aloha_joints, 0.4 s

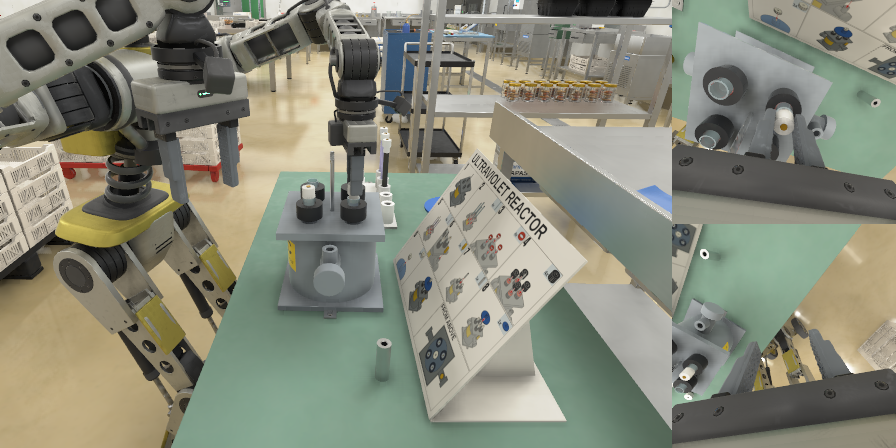R joints 108 70 -79 114 -72 112 74, 356 -310 331, 0 0 -100, -43 -90 0, 58. L joints 112 4 -111 76 -64 78 -89, 465 -27 233, 0 0 -100, 43 -90 0, 21. Torso joints 372. Base. Camera 641 -725 523, -26 85 -45, 96 29 1
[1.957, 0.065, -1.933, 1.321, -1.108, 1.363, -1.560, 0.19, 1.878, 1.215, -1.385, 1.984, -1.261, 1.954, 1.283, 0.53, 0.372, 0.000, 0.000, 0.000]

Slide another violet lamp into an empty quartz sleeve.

[1.943, 0.065, -1.940, 1.327, -1.120, 1.348, -1.556, 0.00, 1.878, 1.215, -1.385, 1.983, -1.261, 1.954, 1.283, 0.53, 0.372, 0.000, 0.000, 0.000]
